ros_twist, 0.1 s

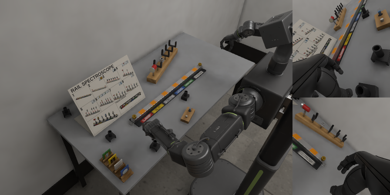R 437 -390 213, 0 0 -100, 100 0 0, 37, tips 13 15 105, 20 64 105, 6 64 105, -8 34 56, -18 33 50. L 396 382 87, 1 1 -100, -81 59 0, 24, tips 13 -14 104, 13 -64 105, 5 -37 62, -8 -34 55, -18 -33 50. Base. Camera -100 952 1113, 48 -52 -71, -73 -68 -1

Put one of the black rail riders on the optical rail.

right_twist: {linear: {x: 0.000, y: 0.000, z: 0.000}, angular: {x: 0.00, y: 0.00, z: 0.00}}
right_gripper: {position: 0.037}
right_thumb: {thumb_x: 0.000, thumb_y: 0.000, thumb_z: 0.000}
right_index: {index_x: 0.000, index_y: 0.000, index_z: 0.000}
right_middle: {middle_x: 0.000, middle_y: 0.000, middle_z: 0.000}
right_ring: {ring_x: 0.000, ring_y: 0.000, ring_z: 0.000}
right_little: {little_x: 0.000, little_y: 0.000, little_z: 0.000}
left_twist: {linear: {x: -0.049, y: 0.012, z: -0.014}, angular: {x: -0.01, y: 0.01, z: 0.16}}
left_gripper: {position: 0.021}
left_thumb: {thumb_x: 0.002, thumb_y: -0.048, thumb_z: -0.007}
left_index: {index_x: 0.003, index_y: 0.045, index_z: -0.007}
left_middle: {middle_x: 0.000, middle_y: 0.000, middle_z: 0.000}
left_ring: {ring_x: 0.000, ring_y: 0.000, ring_z: 0.000}
left_little: {little_x: 0.000, little_y: 0.000, little_z: 0.000}
cmd_vel: {linear: {x: 0.000, y: 0.000}, angular: {z: 0.00}}
